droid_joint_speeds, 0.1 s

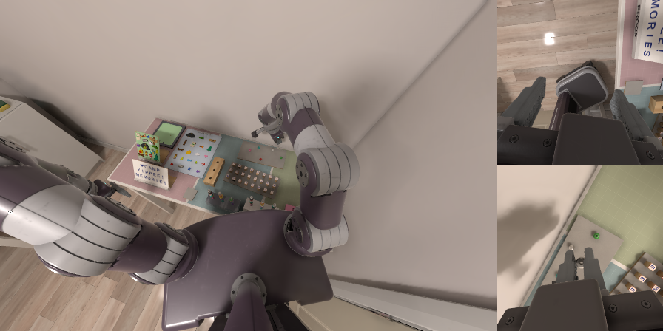R joints -3 32 48 63 -35 38 106, 526 -240 149, 11 -35 -93, -97 -26 -2, 14. L joints 52 12 27 112 0 29 -4, 263 445 235, 0 1 -100, 74 -68 0, 94. Torso joints 775. Base. Camera 8 -9 853, 49 -8 -87, -15 -99 0

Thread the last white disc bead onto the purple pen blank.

[-0.38, -0.69, 0.23, 0.52, 0.04, 0.09, 0.41, 1.00, -0.01, 0.00, 0.00, 0.00, 0.00, 0.00, 0.01, 0.00, 0.000, 0.000, 0.000, 0.00]
